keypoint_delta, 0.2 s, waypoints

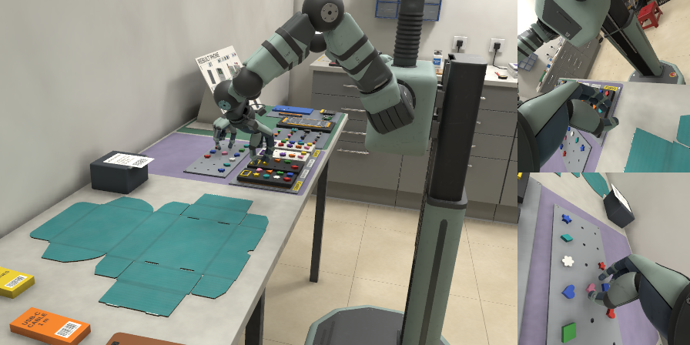R -91 527 1589, 0 100 0, -87 0 -49, 15, tips 13 20 104, 13 58 105, 5 37 62, -9 34 55. L 21 442 1234, 1 100 0, -73 0 -68, 21, tips 12 -23 105, 20 -56 105, 5 -56 106, -8 -34 55. Base. Camera 557, 1 36 93, 100 -4 0

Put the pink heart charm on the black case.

R499516500494500498502500502t500500500i500500500m500500500r500500500 L500500500498499497504499504t500500500i500500500m500499499r500500500 B500500500
